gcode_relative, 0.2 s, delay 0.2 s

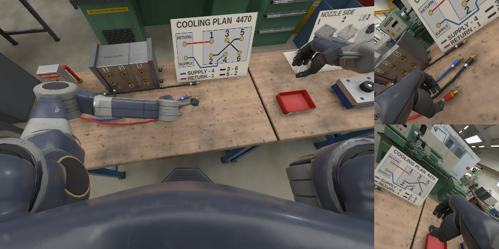R 439 -357 1183, 21 0 -98, 98 -1 21, 26, tips 15 27 124, 21 67 125, 4 68 126, -12 68 121, -28 70 109. L 430 79 919, -1 0 -100, -96 -28 1, 25, tips 15 -27 124, 21 -67 125, 5 -67 125, -12 -68 121, -27 -70 109. Base. Head 0 66. Camera 92 -1 1520, 41 0 -91, 0 -100 0

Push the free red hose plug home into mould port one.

T1 G91 G1 X0.0 Y0.0 Z0.0 A0.0 B0.0 C0.0 S26.3
T2 G91 G1 X1.3 Y-7.3 Z-15.8 A0.0 B0.0 C0.0 S25.6
